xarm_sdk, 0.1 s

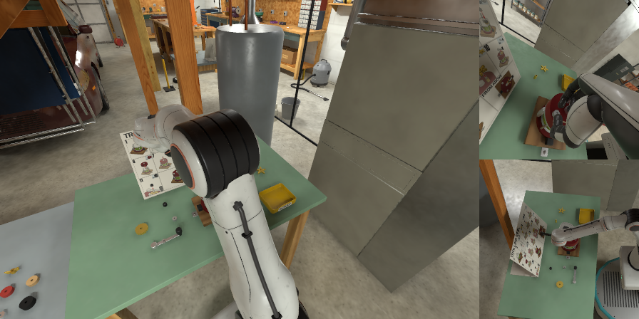R 578 -104 141, 0 -3 -100, -32 -95 2, 7, tips 24 46 154, 25 87 157, 9 63 100, -14 57 90, -31 56 79. Base. Camera 12 109 722, 64 -43 -63, -56 -83 0
arm.set_servo_cartesian([577.6, -103.9, 141.1, 178.6, -0.7, -18.7])
arm.set_gripper_position(47)
arm.move_thumb(23.8, 46.3, 154.3)
arm.move_index(25.5, 87.1, 157.1)
arm.move_middle(9.2, 63.1, 99.6)
arm.move_ring(-13.8, 57.5, 89.7)
arm.move_little(-30.5, 56.3, 78.9)
base.move(0.0, 0.0, 0.0)

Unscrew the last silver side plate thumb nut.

arm.set_servo_cartesian([578.2, -101.6, 139.2, 179.1, 0.3, -45.7])
arm.set_gripper_position(45)
arm.move_thumb(23.9, 46.3, 154.3)
arm.move_index(25.5, 87.1, 157.0)
arm.move_middle(9.2, 63.1, 102.6)
arm.move_ring(-13.9, 57.0, 92.6)
arm.move_little(-29.7, 55.6, 83.7)
